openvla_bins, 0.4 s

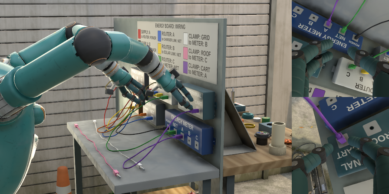R 141 21 1386, 66 65 38, -6 -45 89, 25, tips 0 -21 145, 12 20 146, -12 24 147. L -21 10 1510, 63 68 38, -60 12 79, 24, tips 0 21 145, 12 -20 147, -12 -20 147. Base. Camera 510, -1 -98 -19

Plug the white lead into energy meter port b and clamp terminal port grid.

113 115 120 128 128 128 49 128 128 128 128 128 128 128 125 127 128 128 128 128 128 128 47 128 128 128 128 128 128 128 128 128 128 128 128
